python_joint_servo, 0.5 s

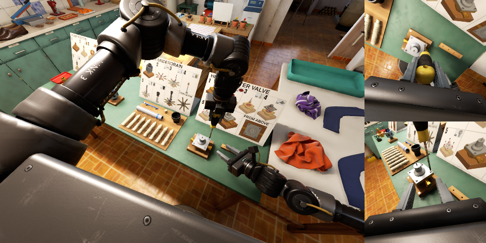R joints 43 45 -92 123 11 -31 -131, 449 -65 132, 55 72 -43, 79 -61 0, 46. L joints 105 -1 -111 84 -70 16 3, 530 9 238, 1 0 -100, 12 -99 0, 33. Torso joints 817. Base. Camera 121 24 706, 58 20 -79, 32 -95 0
right.servo_j([0.749, 0.793, -1.612, 2.144, 0.184, -0.540, -2.287])
right.gripper.move(0.046)
left.servo_j([1.824, -0.024, -1.934, 1.466, -1.226, 0.285, 0.045])
left.gripper.move(0.033)
torso.move(0.817)
base.move(0.000, 0.000, 0.000)

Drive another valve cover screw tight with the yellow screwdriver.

left.servo_j([1.825, -0.014, -1.934, 1.481, -1.225, 0.285, 1.249])
left.gripper.move(0.000)
